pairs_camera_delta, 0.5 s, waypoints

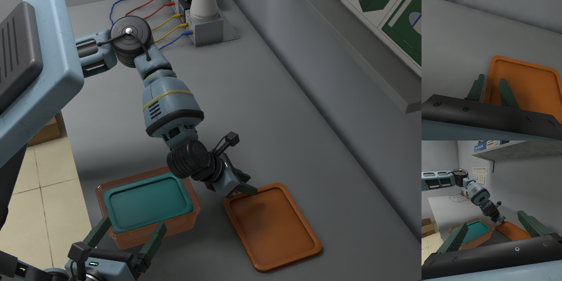R -139 153 953, 39 -60 70, 88 1 -48, 110. L 91 106 1314, 67 32 67, 35 66 -67, 33. Camera 1842, 0 -71 -70

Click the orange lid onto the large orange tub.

L: position x=+12 y=+16 z=+21 rotation rx=-0.1 ry=+0.1 rz=+0.0
